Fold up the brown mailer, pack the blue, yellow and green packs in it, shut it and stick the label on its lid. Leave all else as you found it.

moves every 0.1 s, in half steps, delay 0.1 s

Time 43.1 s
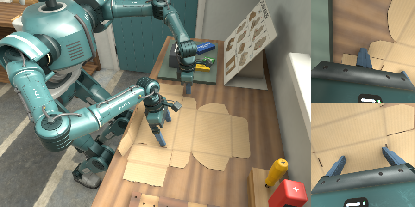C543 R503666384527596494479500402109e430610340 L529663437509600498479500402000e502596508

L507524493
L503510488500502500500
L500508484
L498506482
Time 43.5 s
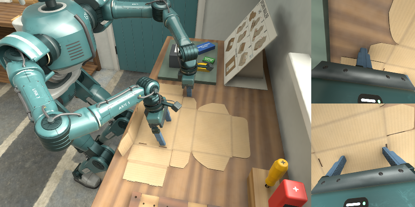C543 R503666384527596494479500402109e430610340 L531666436508600499478501402000e502598506

L498494484
L499482488
L499470488
L498468484
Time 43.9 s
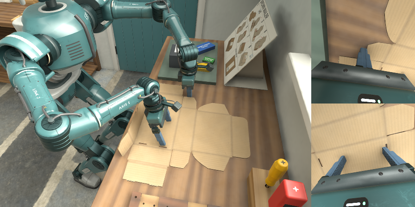C543 R503666384527596494479500402109e430610340 L530665434508600499478501402000e502597505

L498470480
L495472476
L494470462
L490468449496500500500
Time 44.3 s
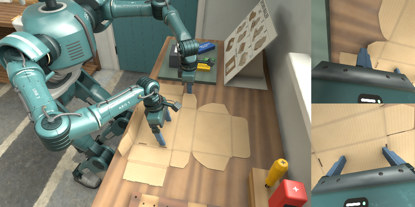C543 R503666384527596494479500402109e430610340 L530658432509600499478501402000e502594503

L488482435492500501500
L488502431488500503500
L488510435486500504500
L489516439486500502500
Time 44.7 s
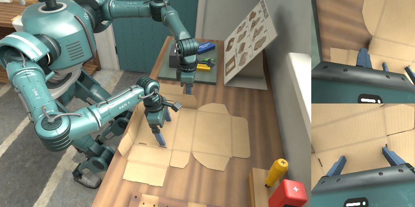C543 R503666384527596494479500402109e430610340 L527653420507600495478497402000e501593494

L492528445488500501500
L493540453488500501500
L494552466486500502500
L497554478486500504500
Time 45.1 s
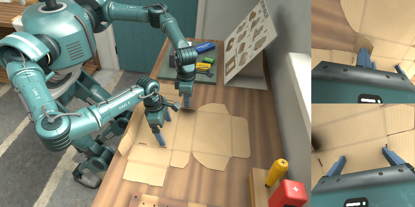C543 R503666384527596494479500402109e430610340 L524658408506599486478487403000e499598488

L499536490
L502510498
L507482507508500497500
L516452516513500494500
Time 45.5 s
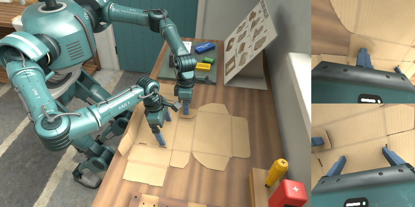C543 R503666384527596494479500402109e430610340 L524664406504598480479481404000e499602488

L535438520517500490500
L551448522517500486500
L562470527515498486500
L560490529513498488500
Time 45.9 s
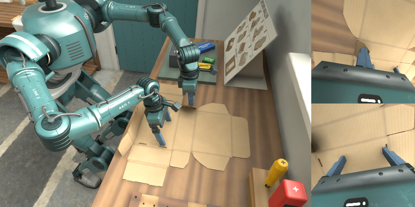C543 R503666384527596494479500402109e430610340 L532652411513599492478495403000e498593485

L536498518
L515500506
hold
hold
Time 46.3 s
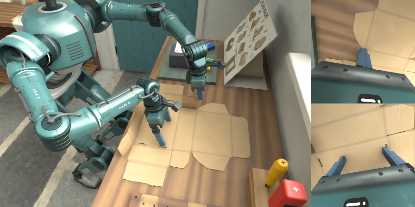C543 R503666384527596494479500402109e430610340 L539651414517598496478500402000e498593484

hold
hold
L502504498
hold
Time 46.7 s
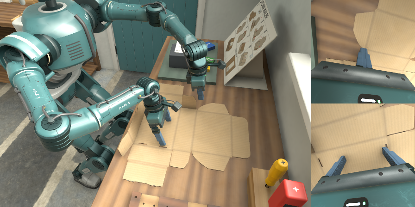C543 R503666384527596494479500402109e430610340 L539651414517598496478500402000e498593484

hold
hold
L492504503
L482506504
L480506504
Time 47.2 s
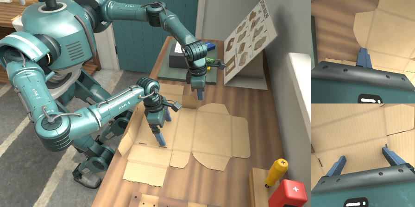C543 R503666384527596494479500402109e430610340 L538652414517598496478500402000e498593485

L478504503
L476494505
L468488504500502500500
L462490504
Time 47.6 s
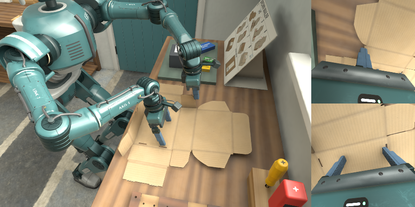C543 R503666384527596494479500402109e430610340 L533650416519598496479500402000e499591490

L458494505502500502500
L456500503502500502500
L454506503
L454512505500502502500
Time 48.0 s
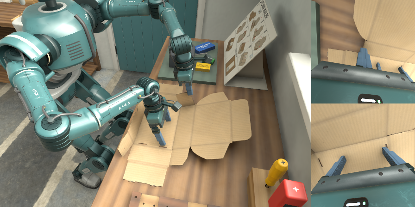C543 R503666384527596494479500402109e430610340 L527647417521598495479500402000e500588493

L456516505
L458522505502500502500
L460528505502500500500
L462534506
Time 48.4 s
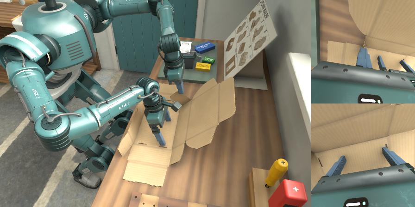C543 R503666384527596494479500402109e430610340 L518646418522597495478500402000e500587495

L466538506
L472544505502500500500
L478544504
L488542503
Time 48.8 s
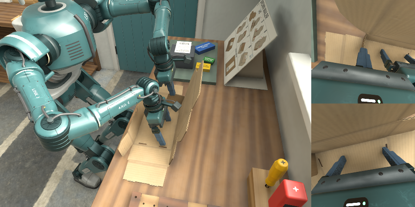C543 R503666384527596494479500402109e430610340 L510649419524597494478500402000e500587497

L500538502
hold
hold
hold
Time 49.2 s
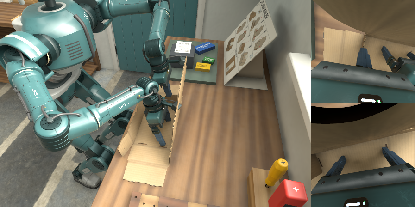C543 R503666384527596494479500402109e430610340 L507651419524597494478500402000e501587496

R493480491502500520500 L510530501
R486438483506500534478 L508530503
R480414480509500527500 L502524504500500502500
R463428478510500519460
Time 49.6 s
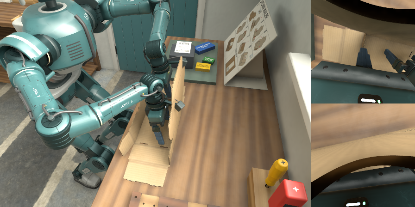C543 R501660382515599496479499402107e431607341 L508651419524597494478500402000e501588497

R448446472511500509465
R436460469510500499460
R432466468509502495460
R432470470509502495500
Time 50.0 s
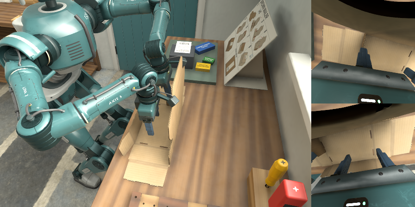C543 R490647377509600504479506402071e422602335 L508651419525597494478499402000e501588497

R431486476510500497500
R426504482510500499468
R424512485510500501500
R426514486510500501471
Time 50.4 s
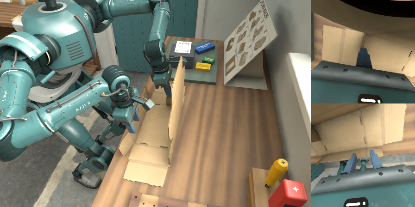C543 R474643372512599511479514403035e403602328 L508651419525597494478499402000e501588497

R432518488508500499500
R442528489508500499483
R467550494
R495568494
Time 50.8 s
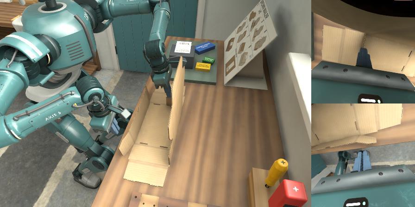C543 R459647370514597518479520404000e384601326 L508651419525597493478499402000e501588497

R522558477
R540534459
R555516457e534504500
R567506468500500500500e551502502 Le500504496
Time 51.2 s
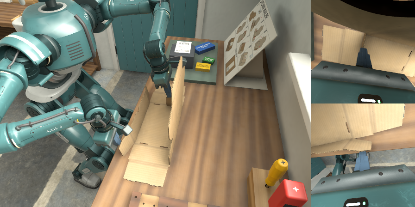C543 R463659364513597519479521405000e387604326 L508651419525597494478499402000e501588497

R571500490
R572500512
R564502535
R550502553
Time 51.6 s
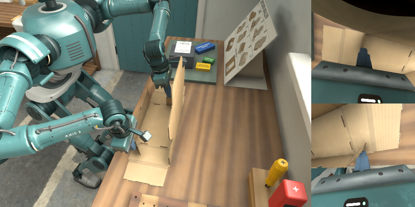C543 R476659362513597519479521404000e398606327 L508651419525597494478499402000e500587497

R530502565
R508500572
R484502568
R466502558
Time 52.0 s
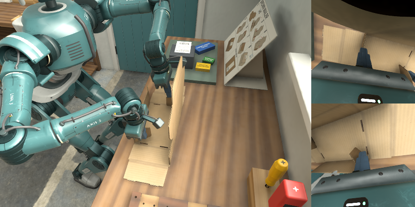C543 R483659375513597518479521404000e409608330 L508651419525597494478499402000e500587497

R476502535
R491502511
hold
hold
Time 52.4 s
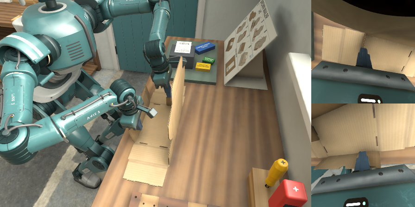C543 R478659383514597518479521404000e409608330 L508651419525597494478499402000e500587497

hold
R502504496
R516504478
R531502456
R528502442
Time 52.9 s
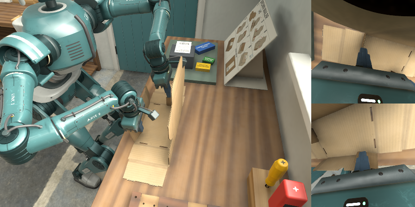C543 R480659380514597518479521404000e409608330 L508651419525597494478499402000e500587497

R513502436e481488492
R495502436
R489498439502500498500
R512488446513502490500
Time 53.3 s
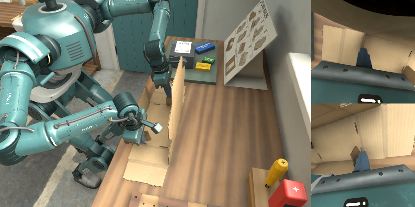C543 R481659367513597519479521404000e405607329 L508651419525597494478499402000e500587497

R545476451526506481500
R561472453531508476500
R563472454529508474500
R566476464526508477500
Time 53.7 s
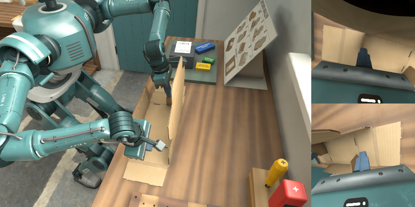C543 R490653356529589535480542411000e400607327 L508651419525597494478499402000e500587497

R571482474522506483500
R577490489515504488500
R577500501509504491500
R557526504e544510517
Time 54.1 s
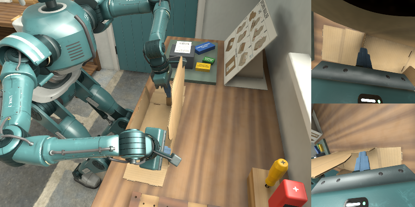C543 R506650351540579546483556419000e407610329 L508651419525597494478499402000e500587497

R526550501502502498500
R482544502498502498500
R449526510494504499500
R436510523486504498500
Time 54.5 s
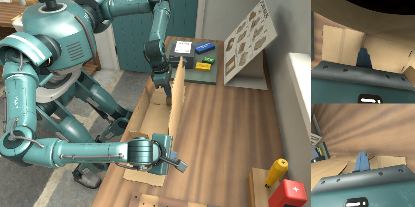C543 R507657352543578546483557420000e411613331 L508651419525597494478499402000e500587497

R443508543476504499500
R458506557470504501500
R479504567470502501500
R504502570470502499500
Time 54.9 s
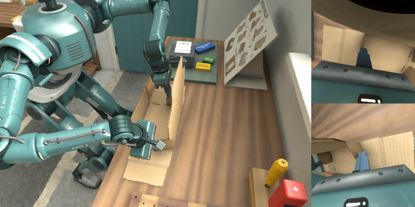C543 R496658362545585529480541411000e399610328 L508651419525597494478499402000e500587497

R524502572472502499500e562496515
R549502563478500499500
R561502541484500500500
R543502521
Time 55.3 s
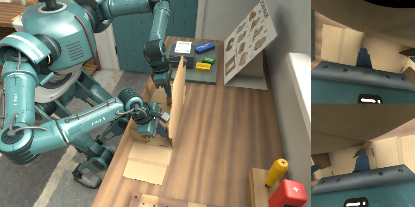C543 R503658375546588511480523405000e411610331 L508651420526596494478500402000e500587497

R513500505
R478500484504500500500
R454502471510500501500
R453504457518498502500
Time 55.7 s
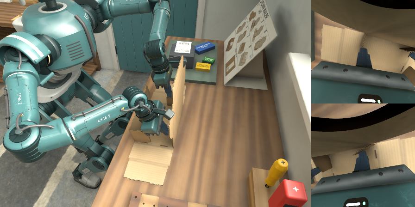C543 R503658375545588511479523405000e414610332 L508651420526596494478500402000e500587497

R466504448526498501500
R483502440528498501500
R494500434525496503500
R488502429504496516500
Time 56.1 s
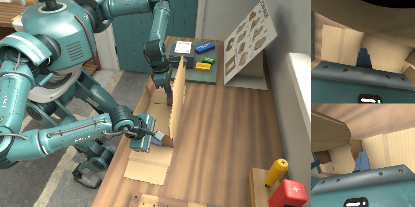C543 R496658363545585528481540410000e400610328 L508651420526596494478500402000e500587497

R473506425481494530500
R465504425472494535500e524474501
R463504426470494538500
R465504423468494538500
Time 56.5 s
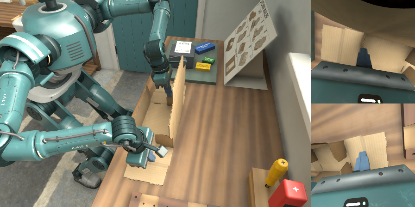C543 R490658347525595519477524406000e401607328 L508651420526596494478500402000e500587497

R467508425470494536500
R474526431479496527500
R481540444488498516500
R490532467493498507500
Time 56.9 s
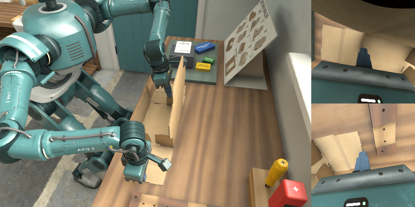C543 R483662332502600502478503402000e406605329 L508651420526596494478500402000e500587497

R499512488
hold
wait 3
R504502500
R504504502
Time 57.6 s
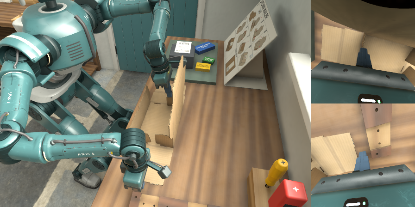C543 R482664329500600500479500402000e406605329 L508651419526596494478500402000e500587497

hold
R502502500
hold
hold
R502518504500504500500
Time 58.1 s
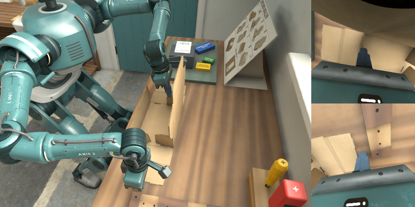C543 R482665329500600500479500402000e407606329 L508651419526596494478500402000e500587497

R503532510500506500500
R504524516
R504508520
R504506518
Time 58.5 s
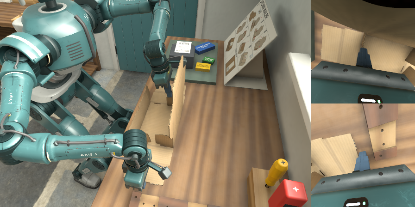C543 R483668331501600500476500403000e407607329 L508651419526596494478500402000e500587497

R503504508
R503492508504500502500
R503478510508500499500
R505470511512498497500
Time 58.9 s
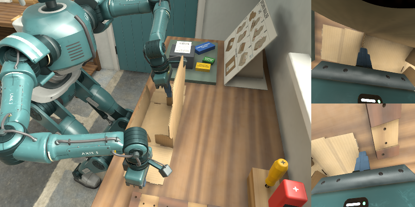C543 R483666332500600501476501403000e408607329 L508651420526596494478500402000e500587497

R506470515517498494500
R506470519521500492500
R509474523523500489500
R511486529526500485500
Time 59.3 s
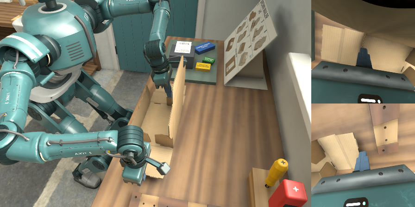C543 R483660334505599512476513404000e405606328 L508651420526596494478500402000e500587497

R514500533528500485500
R514514535525500487500e486506498
R514526535521500488500
R511526525517502488500 L498524500
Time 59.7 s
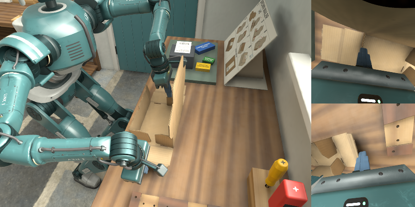C543 R485660340516595529477532408000e402606328 L508651420526596494478500402000e500587497

R509524523515504490500
R509518525513504488500
R512514531509504487500
R512496535503504488500
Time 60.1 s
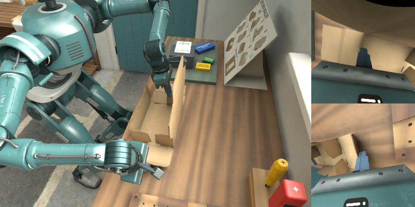C543 R487661343526589537478543412000e398608327 L508651420526596494478500402000e500587497

R512478537499504490500
R513466543497504488500
R515460539494506485516
R513466529496506484500
